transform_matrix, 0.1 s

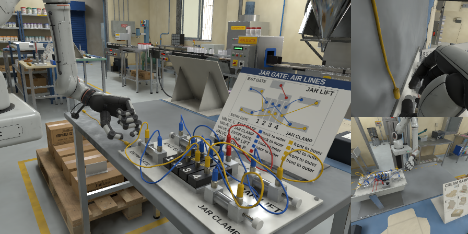R 472 -50 32, -8 -81 -58, 99 -10 0, 11, tips 24 43 155, 25 90 156, 9 62 105, -14 57 94, -31 55 84. Base. Camera -2 -849 390, 63 72 -29, 76 -65 2
matrix: 0.059 0.995 -0.083 0.472 0.572 -0.102 -0.814 -0.050 -0.818 0.001 -0.575 0.032; gripper: 0.011; thumb: 0.024 0.043 0.155; index: 0.025 0.090 0.156; middle: 0.009 0.062 0.105; ring: -0.014 0.057 0.094; little: -0.031 0.055 0.084
base: 0.000 0.000 0.000

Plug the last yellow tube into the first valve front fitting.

matrix: 0.044 0.997 -0.066 0.471 0.570 -0.079 -0.818 -0.055 -0.820 -0.001 -0.572 0.017; gripper: 0.012; index: 0.024 0.091 0.157; middle: 0.008 0.062 0.105; ring: -0.014 0.057 0.093; little: -0.030 0.055 0.084
